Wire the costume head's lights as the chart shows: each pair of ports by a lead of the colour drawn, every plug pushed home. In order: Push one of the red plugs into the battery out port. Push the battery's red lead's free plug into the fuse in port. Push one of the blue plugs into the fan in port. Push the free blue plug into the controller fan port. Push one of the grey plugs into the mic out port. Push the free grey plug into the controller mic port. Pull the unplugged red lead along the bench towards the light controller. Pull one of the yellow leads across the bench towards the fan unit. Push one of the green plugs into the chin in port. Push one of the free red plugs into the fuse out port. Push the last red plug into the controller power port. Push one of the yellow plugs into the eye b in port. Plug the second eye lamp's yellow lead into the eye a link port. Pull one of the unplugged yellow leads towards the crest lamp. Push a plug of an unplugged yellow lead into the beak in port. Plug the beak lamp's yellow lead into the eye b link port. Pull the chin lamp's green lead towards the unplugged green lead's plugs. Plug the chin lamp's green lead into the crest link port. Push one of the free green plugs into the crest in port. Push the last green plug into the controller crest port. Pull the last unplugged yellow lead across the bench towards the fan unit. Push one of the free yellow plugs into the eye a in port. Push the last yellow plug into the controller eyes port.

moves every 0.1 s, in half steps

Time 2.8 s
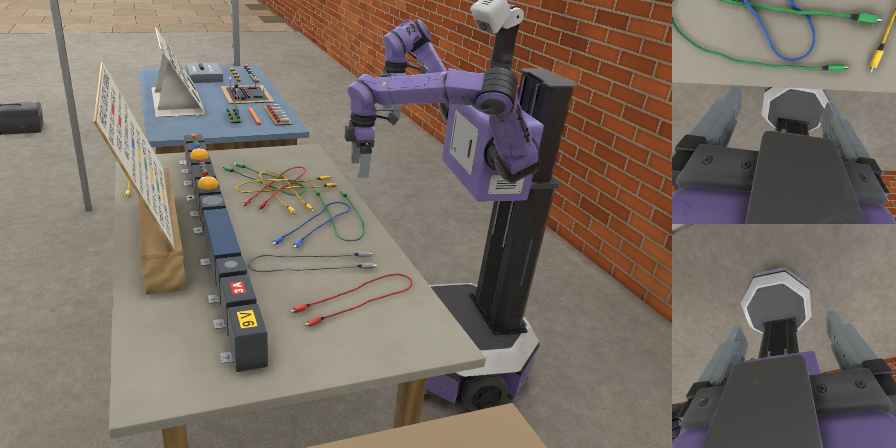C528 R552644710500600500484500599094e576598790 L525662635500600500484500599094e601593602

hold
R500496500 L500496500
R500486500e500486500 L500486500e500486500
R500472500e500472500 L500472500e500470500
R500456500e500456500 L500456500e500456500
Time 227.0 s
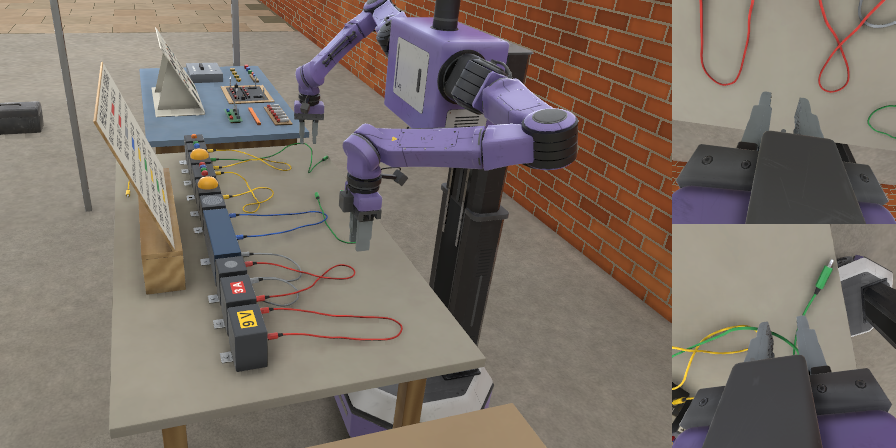C528 R487674718500600500600500502030e543573762 L520658524500600500470500595030e599586501

R594504546500556500500
R579504529500542500500
R555504518500530500500e539466490
R528502511
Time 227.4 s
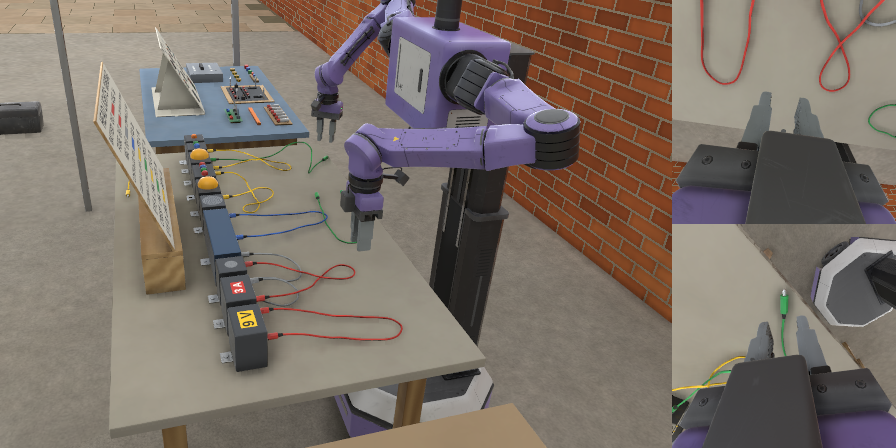C528 R501674724499600500596501473030e554565760 L520658524500600500470500595030e599586501

R513502506
hold
hold
hold
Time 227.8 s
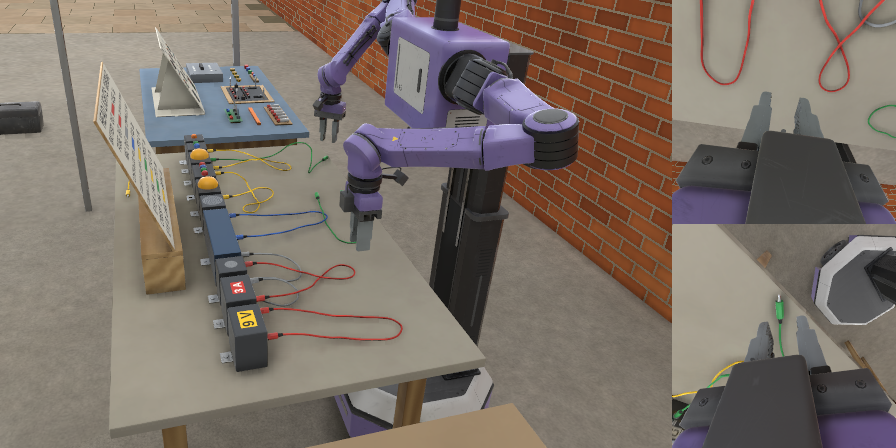C528 R503675725499600500596501471030e555564760 L520658524500600500470500595030e599586501

R493520497501510497500
R490536495501518497500
R490542495499518498500
R493534497500514500500
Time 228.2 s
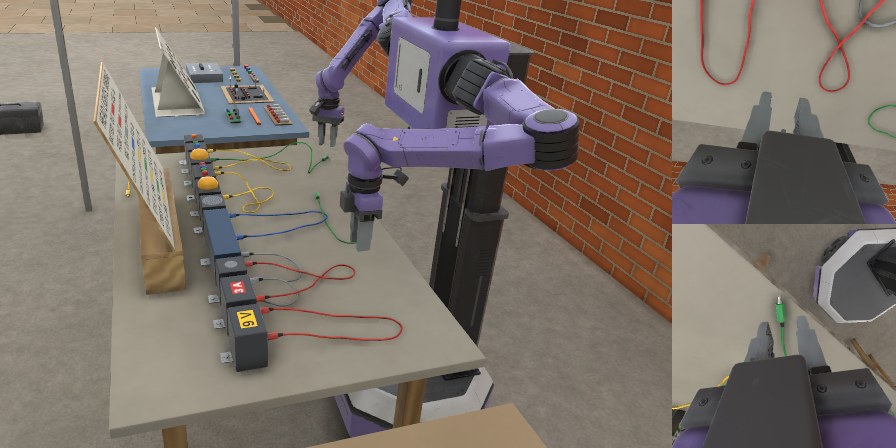C528 R502679724501600500593499464030e551567761 L520658524500600500470500595030e599586501

R496524505501510502500e500532504
R498518508503508501500e535558507
R497520502500506500500e558588507
R496522498500506500500e567600502 Le499498498
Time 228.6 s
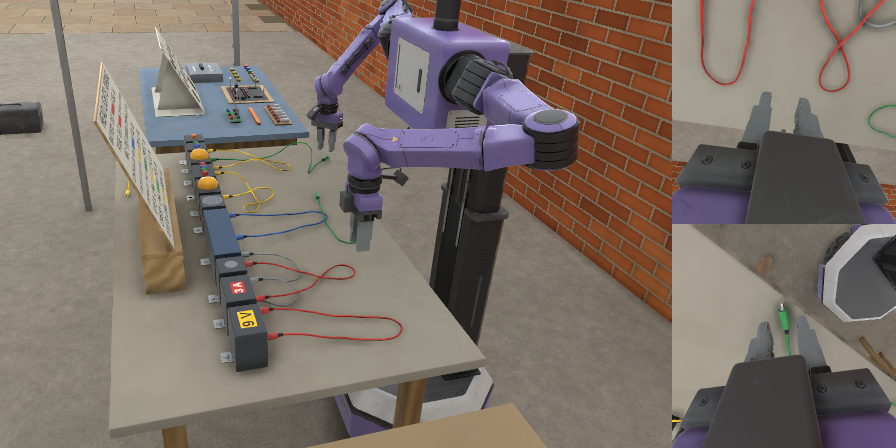C528 R501683725500600501591500459030e555576762 L520658524500600500470500595030e599586501

R497524495500506500500e561602493
R497526490e545590489
R497532490e523566491
R498532492e504540495
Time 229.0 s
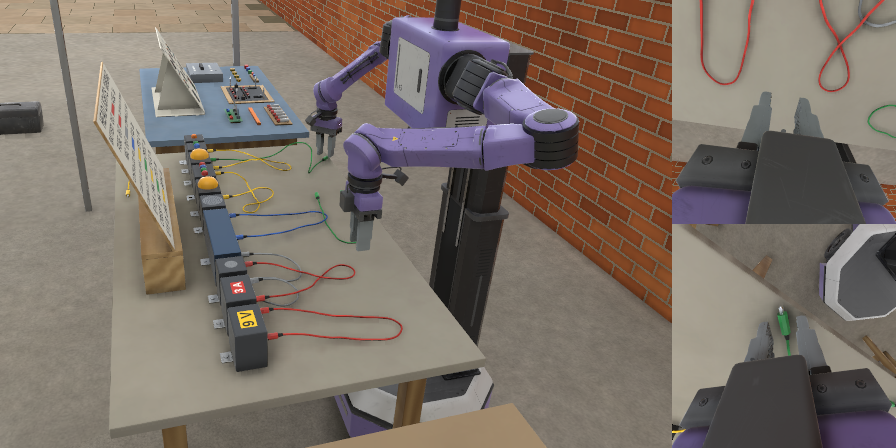C528 R501688724500600501590500456030e563592761 L520658524500600500470500595030e599586501

R498524497
R499514498
R500506500498502501500
R500502500498502501470
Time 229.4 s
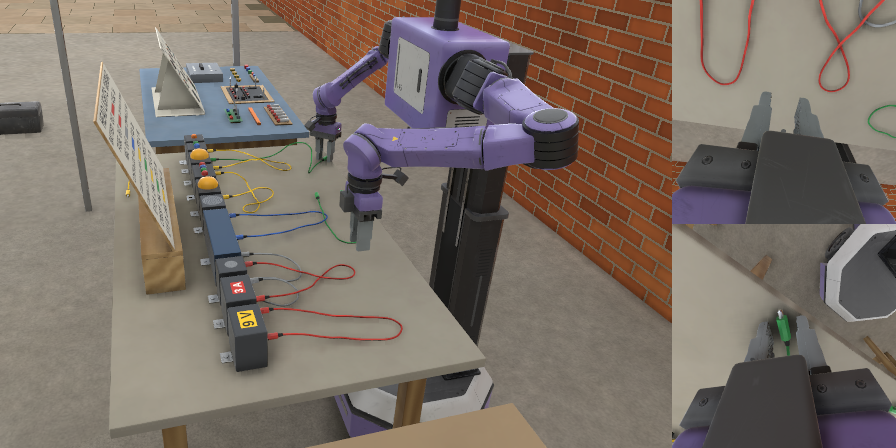C528 R500692724500600500590500456030e562594761 L520658524500600500470500595030e599586501

hold
hold
hold
hold
hold
